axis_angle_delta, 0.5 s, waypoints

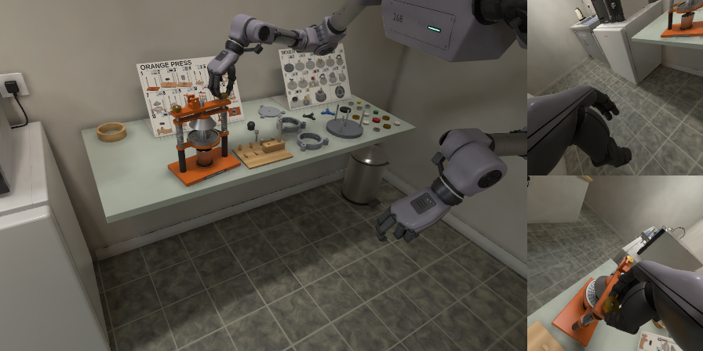R 447 -387 1049, -1 0 -100, 92 39 -1, 20, tips 14 28 124, 22 65 125, 5 62 125, -11 40 60, -27 37 55. L 200 255 947, -14 -16 -98, -99 10 12, 59, tips 15 -9 124, 24 -84 125, 5 -84 126, -11 -40 66, -27 -37 60. Base. Camera 713 649 1479, -31 -75 -58, -94 35 6

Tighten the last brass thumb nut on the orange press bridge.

right position: 0.3 0.1 0.0; rotation: -0.01 -0.01 -1.00 63.9; gripper: 0.5; thumb: 0.3 1.7 -0.5; index: -0.1 -0.9 -0.2; middle: 0.0 -0.6 -0.2; ring: 0.0 0.1 -0.4; little: 0.0 0.1 -0.3
left position: 0.1 0.1 0.0; rotation: 0.77 -0.64 0.10 0.1; gripper: 5.9; thumb: 0.0 0.0 0.0; index: 0.0 0.0 0.0; middle: 0.0 0.0 0.0; ring: 0.0 -0.1 -0.1; little: 0.0 0.0 0.0
base: 0.0 0.0 0.0
